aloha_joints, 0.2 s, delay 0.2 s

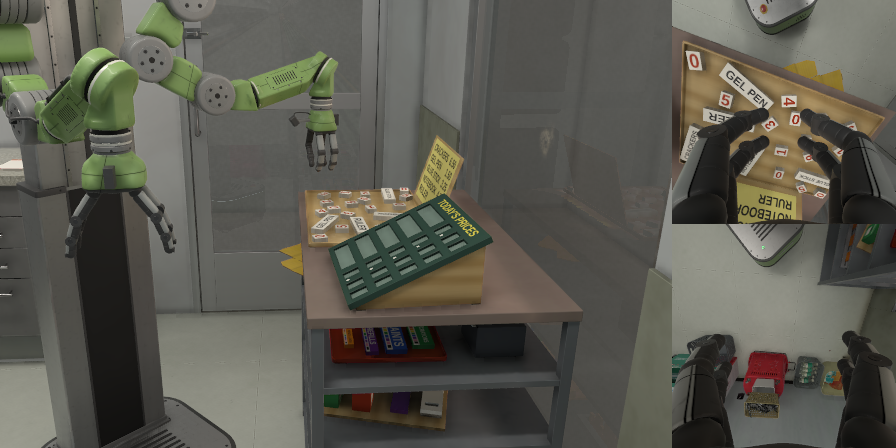R joints 4 -15 75 53 118 150 61, 494 -229 210, 0 0 -100, 61 80 0, 126, tips 18 -74 147, 18 74 147, -18 74 147, -18 -74 147. L joints 73 -37 84 58 131 133 34, 183 535 160, 0 0 -100, -91 41 0, 34, tips 18 25 147, 18 -25 147, -18 -25 147, -18 25 147. Torso joints 843. Base. Camera 1389 -689 565, -65 69 -32, 73 69 1
[1.278, -0.639, 1.469, 1.004, 2.290, 2.315, 0.591, 0.27, 0.018, 0.025, 0.147, 0.018, -0.025, 0.147, -0.018, -0.025, 0.147, -0.018, 0.025, 0.147, 0.077, -0.262, 1.308, 0.934, 2.064, 2.615, 1.069, 1.00, 0.018, -0.074, 0.147, 0.018, 0.074, 0.147, -0.018, 0.074, 0.147, -0.018, -0.074, 0.147, 0.843, 0.000, 0.000, 0.000]

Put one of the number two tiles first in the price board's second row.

[1.424, -0.408, 1.236, 0.881, 2.418, 2.114, 0.573, 0.27, 0.018, 0.025, 0.147, 0.018, -0.025, 0.147, -0.018, -0.025, 0.147, -0.018, 0.025, 0.147, 0.077, -0.262, 1.308, 0.934, 2.064, 2.615, 1.068, 1.00, 0.018, -0.074, 0.147, 0.018, 0.074, 0.147, -0.018, 0.074, 0.147, -0.018, -0.074, 0.147, 0.843, 0.000, 0.000, 0.000]
